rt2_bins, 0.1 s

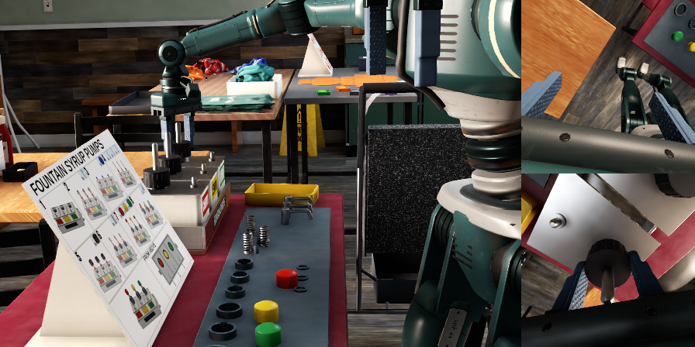R 397 -665 151, 0 0 -100, 87 49 0, 50. L 321 341 409, 0 0 -100, 0 -100 0, 110. Base. Camera 679 1116 499, -25 -94 -23, -96 26 -3

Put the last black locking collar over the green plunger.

0 128 128 128 128 128 87 161 128 128 128 128 128 128 0 128 128 128
